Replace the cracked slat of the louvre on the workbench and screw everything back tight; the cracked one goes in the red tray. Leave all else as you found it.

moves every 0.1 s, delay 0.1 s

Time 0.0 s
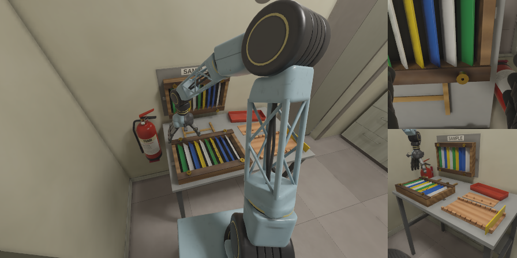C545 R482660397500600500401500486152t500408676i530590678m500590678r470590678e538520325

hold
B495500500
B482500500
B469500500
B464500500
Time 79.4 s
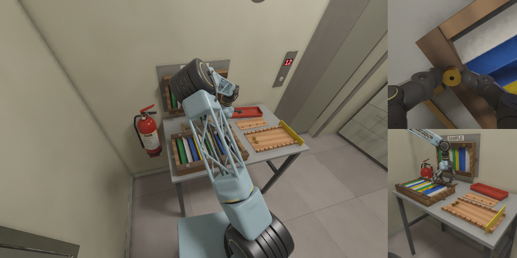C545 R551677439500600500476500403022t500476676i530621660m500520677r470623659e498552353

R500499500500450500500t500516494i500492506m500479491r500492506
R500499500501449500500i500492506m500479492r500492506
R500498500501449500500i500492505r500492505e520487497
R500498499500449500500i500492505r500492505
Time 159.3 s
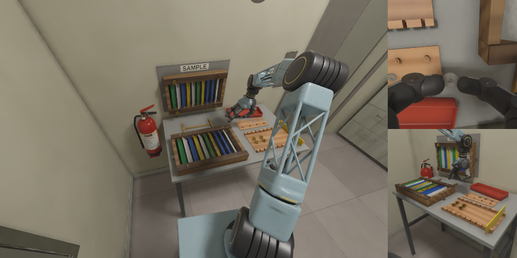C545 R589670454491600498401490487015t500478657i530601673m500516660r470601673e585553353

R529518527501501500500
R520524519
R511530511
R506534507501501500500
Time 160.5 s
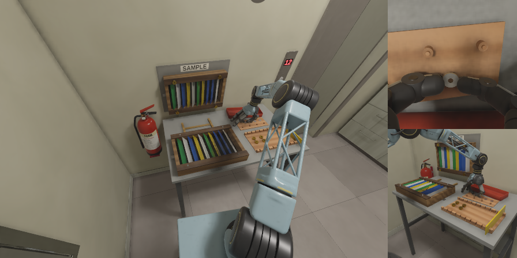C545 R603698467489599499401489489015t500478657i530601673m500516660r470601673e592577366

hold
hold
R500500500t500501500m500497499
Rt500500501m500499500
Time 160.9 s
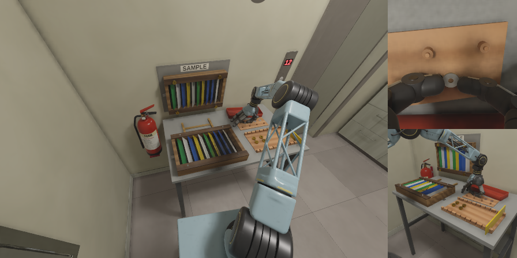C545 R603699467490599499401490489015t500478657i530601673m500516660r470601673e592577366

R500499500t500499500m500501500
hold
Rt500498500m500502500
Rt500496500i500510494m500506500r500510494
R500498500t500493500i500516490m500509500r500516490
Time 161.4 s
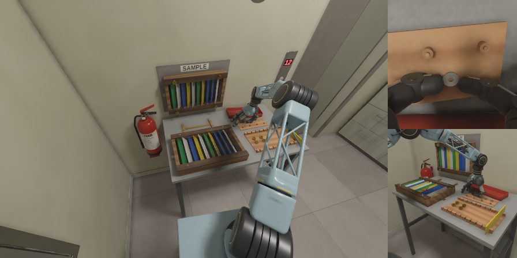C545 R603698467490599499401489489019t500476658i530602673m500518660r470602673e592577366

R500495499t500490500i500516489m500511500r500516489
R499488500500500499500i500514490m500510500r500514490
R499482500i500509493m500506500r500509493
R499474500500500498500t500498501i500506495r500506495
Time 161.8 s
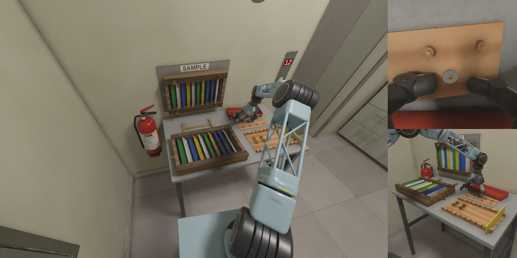C545 R603694467490600499401490489039t500468657i530622660m500530660r470622660e591575365

R500469500500500497500i500503497r500503498
R499465500500500496500
R499465500500500495500i500504496
R499466500500500495500
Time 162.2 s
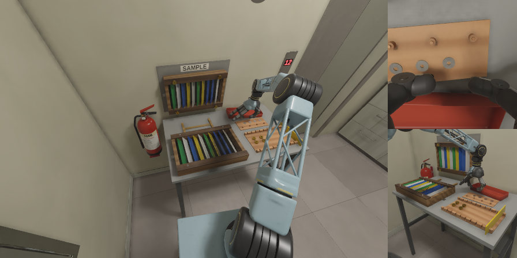C545 R603682467495600500401495489040t500467658i530621660m500530660r470624658e587567362

R500468500500500496500r500501499
R499476500500500497500
R500484500
R500493499500500499500
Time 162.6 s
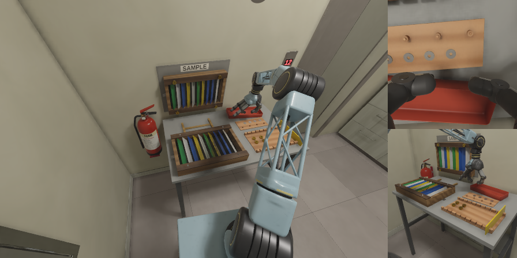C545 R603671467500600500401500489040t500467658i530622660m500530660r470624657e584561360

R500497500
hold
hold
hold
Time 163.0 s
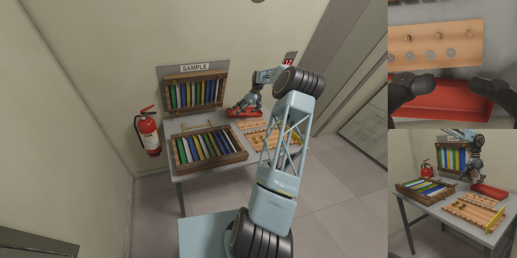C545 R603671467500600500401500489040t500467658i530622660m500530660r470624657e584561360

Rt500498502i500503497m500503502r500499501
Rt500487512i500495504m500515512r500491508
Rt500467519i500484511m500537519r500479515
Rt500449516i500475515m500546516r500472518
Rt500453508i500481511m500540507r500476514
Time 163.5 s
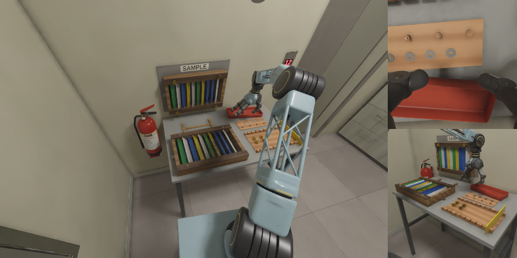C545 R603671467500600500401500489117t500430678i530601674m500571680r470603673e584561360

Rt500472501r500483508
Rt500485497i500493502m500512499
Rm500507499
Ri500496501
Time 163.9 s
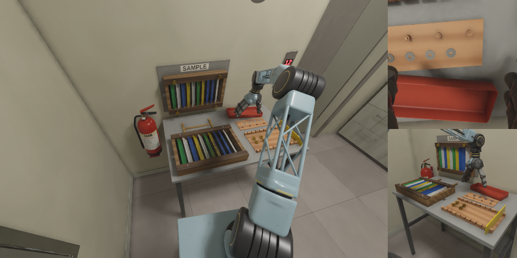C545 R603671467500600500401500489152t500409676i530591678m500589679r470591678e584561360

R498499499500501500500t500501499i500495500m500497499r500496500
R495499497500502500500t500506499i500493500m500492499r500493500
R487498494500506500500t500510500i500490500m500489500r500491500
R476498490500510500500t500511500i500490500m500490500r500490500
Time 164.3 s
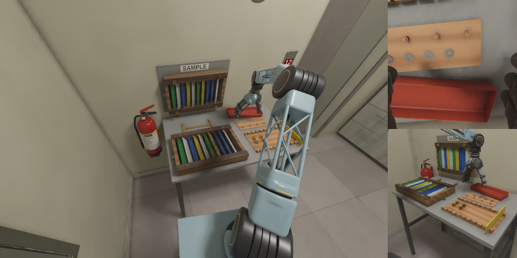C545 R601670466500600500400500492145t500414676i530584678m500582678r470583678e582559359

R463498486500516500500t500510500i500490500m500489500r500490500
R452498481500520500500t500508500i500489500m500489500r500489500
R445498478500524500500t500507500i500489500m500489500r500489500
R441499476500526500500t500506500i500489500m500489500r500489500
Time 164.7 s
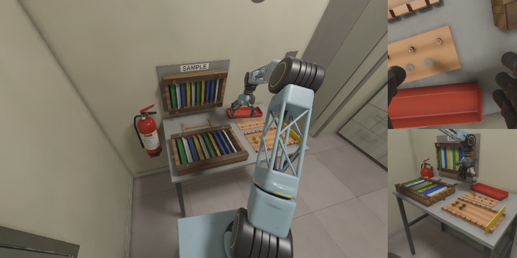C545 R583670459500600501402500519122t500424676i530570678m500569678r470570678e572550355

R439499475499526501500t500507500i500489500m500489500r500489500
R438500475499526501500t500507499i500489500m500489500r500489500
R439499475499527500500t500508499i500488500m500488500r500489500
R438499475500527500500t500509499i500488500m500488500r500488500
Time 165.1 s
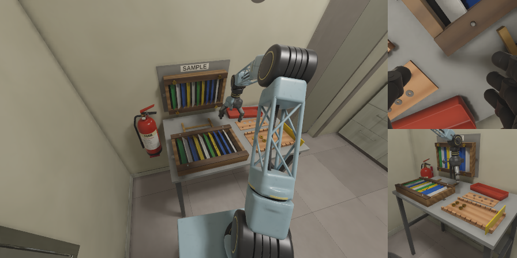C545 R556670448501600500418500557098t500433676i530555678m500554678r470556678e557540350

R439500475500527500500t500509500i500488500m500488500r500488500
R439500475499526501500t500510500i500489500m500489500r500488500
R439500476499526501500t500511500i500488500m500488500r500488500
R440500476499526501500t500511500i500489500m500495500r500488500
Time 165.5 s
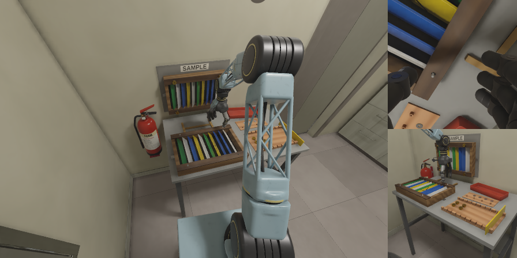C545 R534670440500600500440500580077t500442676i530544678m500542678r470544678e541534345

R444502477500525500500t500510500i500495500m500495500r500495500
R450507479500522500500t500510500i500495500m500496500r500495500
R460510483500517500500t500511500
R471511488499513501500t500512500
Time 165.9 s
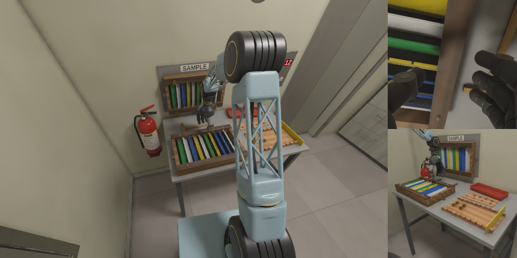C545 R512673431501600500470500595058t500455676i530536678m500536678r470536678e529532341

R482511493499508501500t500502499i500497499m500497499r500497499
R490510496500504500500t500501500i500499500m500499500r500499500
R496506498500502500500t500502500
R499502499t500502500
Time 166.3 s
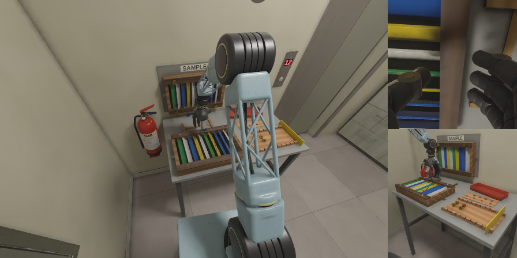C545 R508676429500600500476500597054t500458676i530535678m500535678r470535678e525533342

Rt500505500i500498500m500498500r500498500
Rt500502500i500501500m500500499r500501500
Ri500500499m500499500r500500499
R500500500t500501500i500501500m500501500r500501500
R500504500
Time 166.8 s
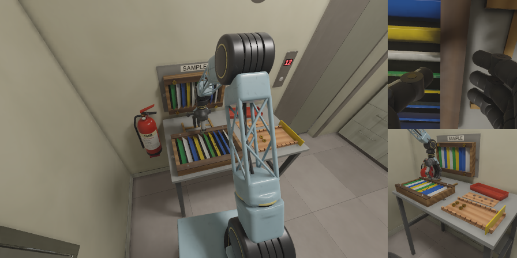C545 R508676429500600500476500597051t500461676i530535678m500535678r470535678e525533342

R500508501
R500513501t500501500
R500515500
R500513499
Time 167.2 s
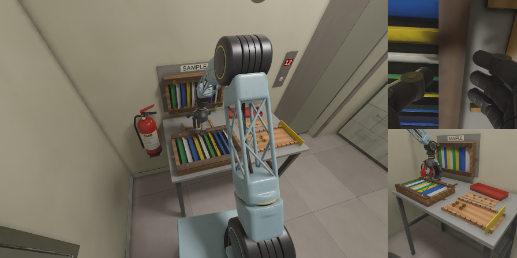C545 R508680430500600500476500597050t500462676i530535678m500535678r470535678e525535345

R500507500
R500503500
hold
hold
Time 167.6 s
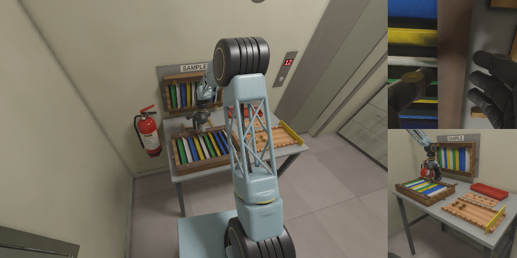C545 R508683430500600500476500597050t500462676i530535678m500535678r470535678e525536346

hold
Rt500502500i500498500m500498500r500498500
Rt500505500i500495500m500495500r500495500
R500501500i500495500r500495500
Rt500505500i500495500m500495500r500495500
Rt500505500i500495500m500495500r500495500
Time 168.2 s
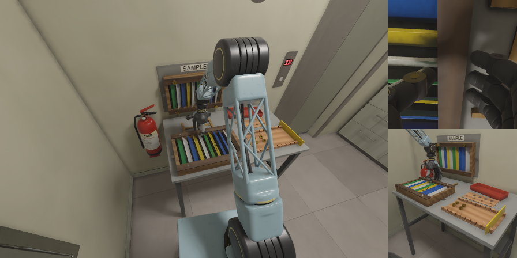C545 R508683430500600500476500597041t500466676i530531678m500530678r470531678e525536346

Rt500505500i500495500m500495500r500495500
Rt500505500i500495500m500495500r500495500
Rt500501500i500499500m500499500r500499500
Rt500507498i500497499m500497499r500497499
Rt500514496i500494498m500494498r500494498
Rt500519493i500491497m500491497r500491497
Rt500518494
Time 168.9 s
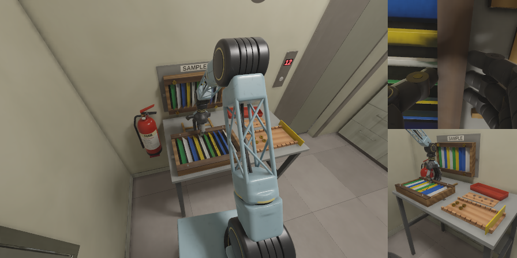C545 R508683430500600500476500597034t500470676i530527678m500527678r470527678e525536346

Rt500518494i500490497m500490497r500490497
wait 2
R500497500
R500495500
R500492500
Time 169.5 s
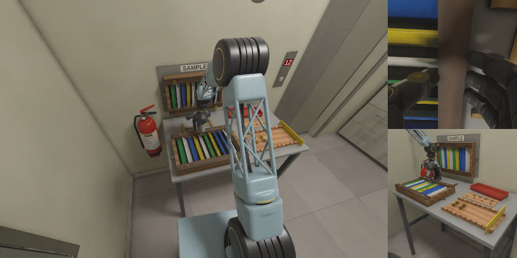C545 R508682430500600500476500597033t500470675i530527678m500527678r470527678e525535345

R501489500
R501486500
R500485501
R498488507
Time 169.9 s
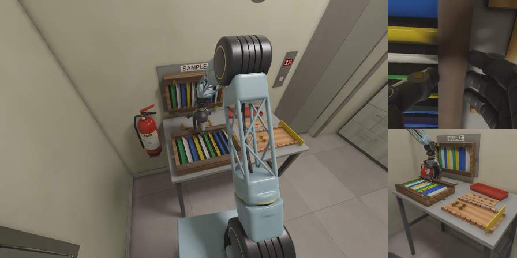C545 R509678430500600500476500597033t500470675i530527678m500527678r470527678e525533343

R496491514
R493494526
R491497535
R489499543
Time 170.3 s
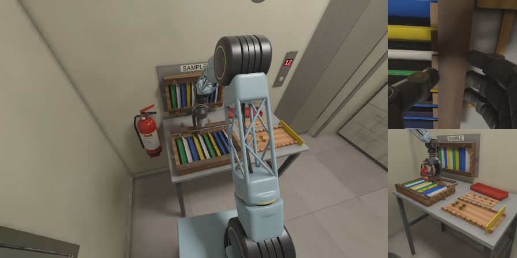C545 R507674437500600500476500597033t500470675i530527678m500527678r470527678e524537347

R489501543
R490504538
R493509530
R496515518
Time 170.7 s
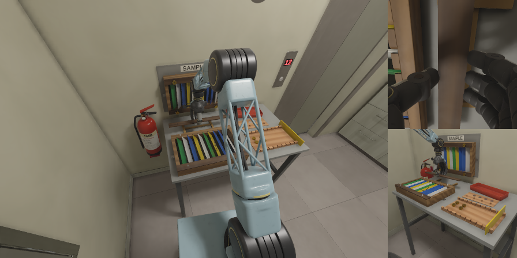C545 R503676453500600499476501597033t500470675i530527678m500527678r470527678e522548357

R498520509
R499523502
R500525500
R500524500
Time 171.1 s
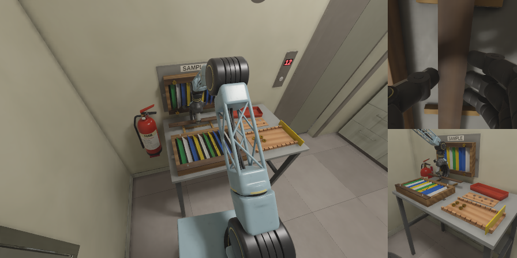C545 R502684456500600499476501597033t500470675i530527678m500527678r470527678e521553361

R500521500
R500517500
R500512500
R500507499
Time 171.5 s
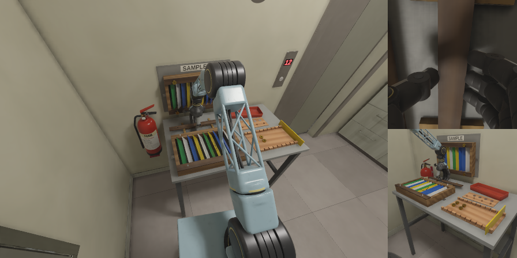C545 R502692457500600500476500597033t500470675i530527678m500527678r470527678e520557364

hold
R500501500
hold
hold
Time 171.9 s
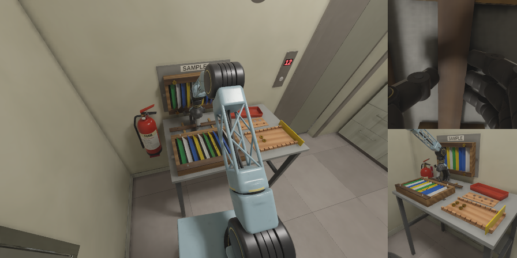C545 R502693457500600500476500597033t500470675i530527678m500527678r470527678e520557364

hold
Rt500513496i500493498m500493498r500493498
R500499499t500504499i500498500m500498500r500497500
Rt500499500i500501500m500501500r500501500
hold
Ri500501500m500501500r500501500
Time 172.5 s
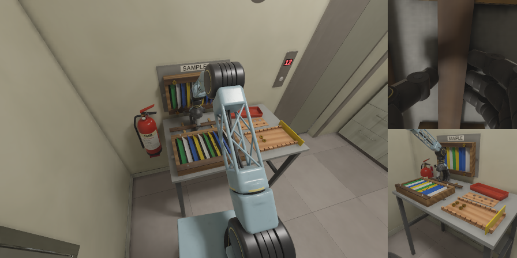C545 R502693456500600500476500597037t500468676i530528678m500528678r470528678e520557364

Rt500499500i500501500m500501500r500501500
R500498500t500497500i500503500m500503500r500503500
R500496500t500493500i500507500m500507500r500507500
R500492500
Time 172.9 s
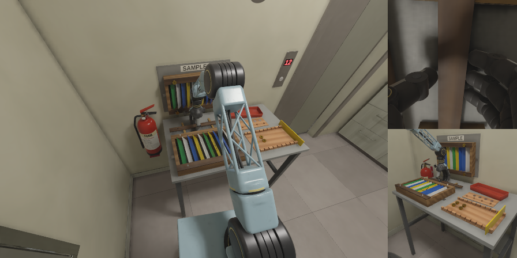C545 R502692457500600500476500597045t500465676i530532678m500532678r470532678e520557364

R501489500t500496500
R501483500
R500478500
R500474500
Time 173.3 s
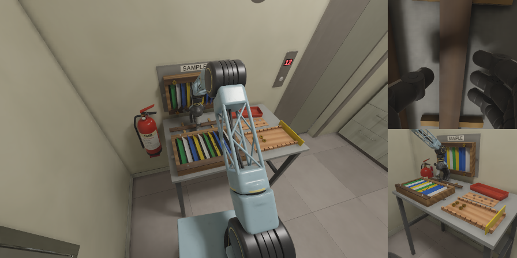C545 R502686456500600500476500597050t500462676i530535678m500535678r470535678e521554362

R500473500
R500473499500501500500
R501473497500503500500
R503477489500510500500
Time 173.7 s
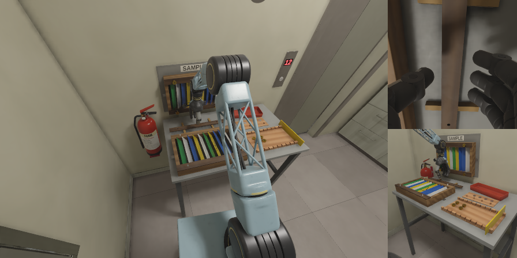C545 R502676456500600500478500597050t500462676i530535678m500535678r470535678e522549358

R505481482500519500500
R508487470500530500500
R510492462500538500500
R512496454499545500500
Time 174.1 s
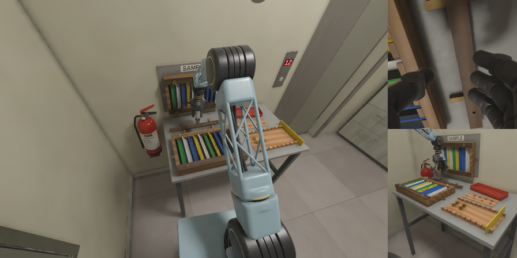C545 R505670445500600501515499599050t500462676i530535678m500535678r470535678e519539348

R513498451499549500500
R513499450499551500500
R513500449499551500500
R513500449499551500500
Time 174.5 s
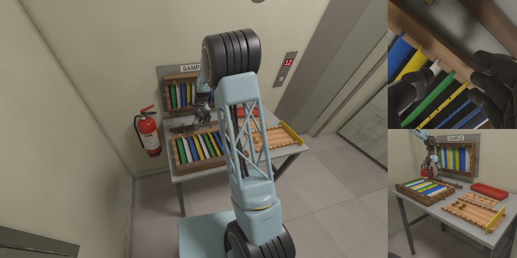C545 R510670426500600501575500567050t500462676i530535678m500535678r470535678e515529334

R513500450499551500500
R513499450499551500500
R513500450499551499500
R513500450499550499500
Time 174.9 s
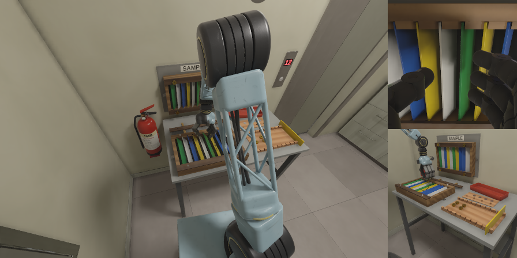C545 R515670405500600501600500502050t500462676i530535678m500535678r470535678e512521320

R512500451499549500500
R512500452499549500500
R512500452499548500500
R511502454499547499500
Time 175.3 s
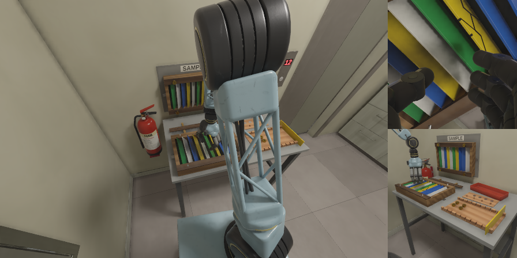C545 R519670386499600501578501438050t500462676i530535678m500535678r470535678e511516307

R511505457499544499500
R510509463499538500500
R508511471499530500500
R506511479499521500500
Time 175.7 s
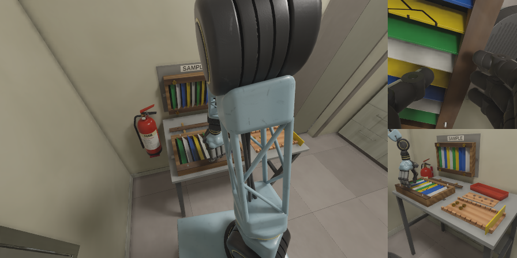C545 R523673370499600500535501406050t500462676i530535678m500535678r470535678e511513299

R503510488499512499500
R502508494500506499500
hold
R500501500500500500500
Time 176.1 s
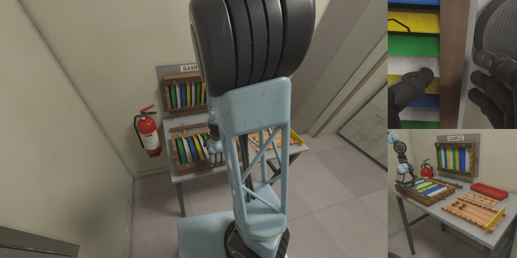C545 R524676367500600500524500403050t500462676i530535678m500535678r470535678e510514299

hold
hold
R500504500
R500508500
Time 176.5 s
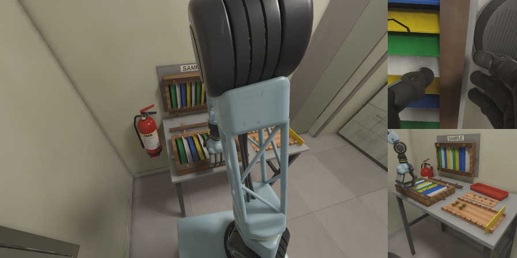C545 R524676367500600500524500403050t500462676i530535678m500535678r470535678e509514300

R500514500
R500515500
R500512500
R500507500
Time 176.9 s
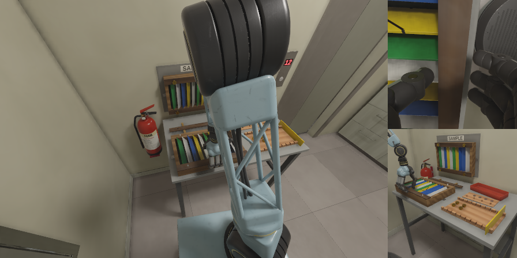C545 R524682367500600500524500403050t500462676i530535678m500535678r470535678e507516305

R500503500
hold
hold
hold
Rt500502500i500498500m500498500r500498500
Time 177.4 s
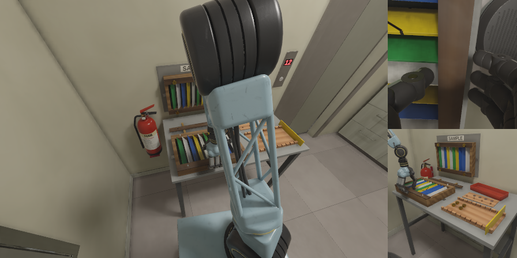C545 R524682367500600500524500403050t500462676i530535678m500535678r470535678e507517306

R500501500t500505500i500495500m500495500r500494500
hold
Rt500505500i500495500m500495500r500494500
Rt500505500i500495500m500495500r500494500
Rt500505500i500495500m500495500r500494500
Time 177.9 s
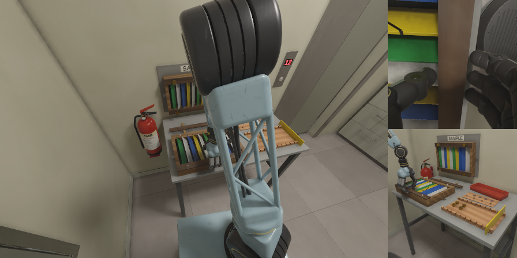C545 R524683367500600500524500403040t500467676i530530678m500530678r470529678e507517306

Rt500505500i500495500m500495500r500494500
Rt500499500i500499500m500495500r500500499
Rt500507498i500497499m500497499r500496498
Rt500513496i500494498m500495498r500493498
Rt500520493i500491497m500492497r500490497
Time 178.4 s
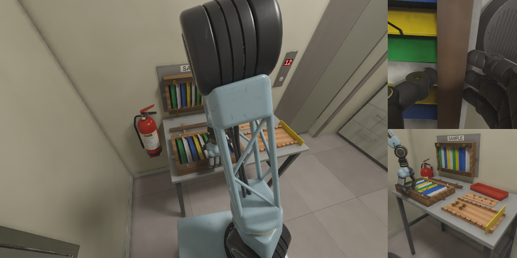C545 R524683367500600500524500403035t500469676i530527678m500527678r470526678e507517306

hold
Rt500518494m500491497r500490497
Ri500491497
hold
R501499499
R501497499
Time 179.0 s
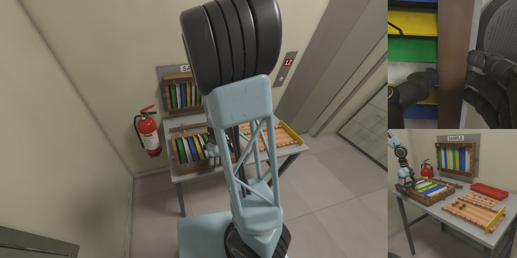C545 R524683367500600500524500403033t500470675i530527678m500526678r470526678e507517306

R500493500
R500489500
R500487500
R500485500
